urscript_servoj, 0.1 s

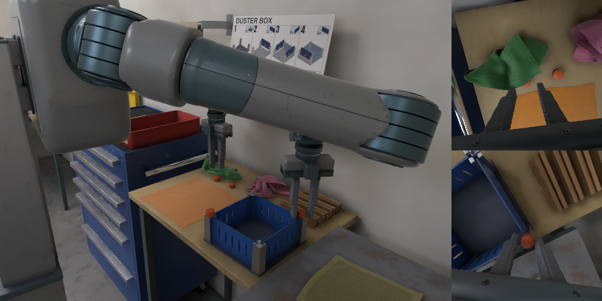R joints 72 48 -95 112 71 -77 6, 530 -249 947, 0 0 -100, 87 -50 0, 35. L joints 72 42 -97 106 -109 75 -106, 553 214 927, 0 0 -100, 12 -99 0, 43. Torso joints 876. Base. Camera -95 -774 1428, 54 77 -36, 82 -57 1
servoj([1.2486, 0.8355, -1.6566, 1.9469, 1.2391, -1.3502, 0.1076]) # right
rq_move(184) # right
servoj([1.2524, 0.7296, -1.6899, 1.8422, -1.8987, 1.3166, -1.8521]) # left
rq_move(170) # left
set_torso([0.876])
set_base([0.000, 0.000, 0.0000])

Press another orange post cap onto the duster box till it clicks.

servoj([1.2616, 0.8392, -1.6497, 1.9552, 1.2528, -1.3631, 0.1072]) # right
servoj([1.2522, 0.7292, -1.6899, 1.8411, -1.8986, 1.3163, -1.8528]) # left
set_base([0.000, 0.000, 0.0003])
